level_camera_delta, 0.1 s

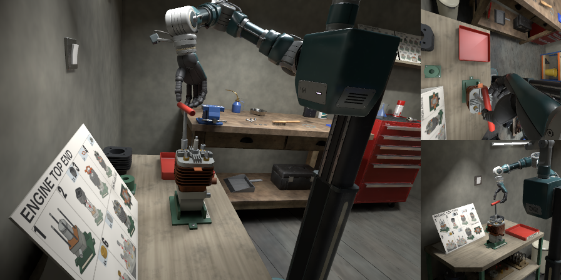R -67 118 724, -4 86 -51, 45 47 76, 38, tips 15 20 124, 21 74 125, 4 73 125, -13 74 121, -28 76 110. Base. Camera 1265, 4 30 95, 99 -12 0

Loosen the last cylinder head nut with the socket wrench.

R487510490522505497499t500500500i500500500m500500501r500500500l500500500 B500500500
